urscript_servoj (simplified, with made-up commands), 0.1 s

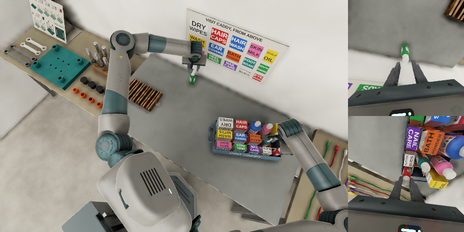R joints 94 37 -96 100 -105 94 -65, 670 -251 941, 20 -26 -94, 78 63 -1, 24. L joints 113 47 -124 93 -96 70 84, 710 412 956, 26 21 -94, -63 78 0, 40. Torso joints 673. Base. Camera 116 -85 1890, 27 33 -90, 73 -68 -3
right: servoj([1.6459, 0.6399, -1.6805, 1.7493, -1.8327, 1.6408, -1.1421])
right: rq_move(206)
left: servoj([1.9727, 0.8212, -2.1676, 1.6180, -1.6674, 1.2176, 1.4713])
left: rq_move(176)
set_torso([0.673])
set_base([0.000, 0.000, 0.0000])

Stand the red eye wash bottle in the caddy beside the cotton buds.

right: servoj([1.5908, 0.6374, -1.7024, 1.7463, -1.8850, 1.5964, -1.1243])
right: rq_move(212)
left: servoj([1.9556, 0.8220, -2.1707, 1.6185, -1.6811, 1.2032, 1.4799])
set_base([0.000, 0.000, 0.0003])
